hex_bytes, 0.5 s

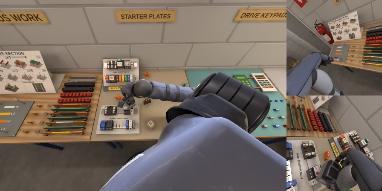R -83 564 333, 0 100 0, -68 0 73, 30, tips 15 17 124, 15 78 125, 7 45 62, -10 43 56, -22 41 51. L -567 298 1, 0 100 0, 70 0 -72, 96, tips 15 12 123, 21 -106 124, 4 -106 125, -13 -107 122, -28 -104 102. Base. Head -44 57. Camera 729, 0 84 54, 100 0 0

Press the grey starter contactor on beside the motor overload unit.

94590C7DF80A813C6FD86800800800800800800800800800800800800800800800800800800800800800000800800800800800800800800800800800800800800800800800800800800
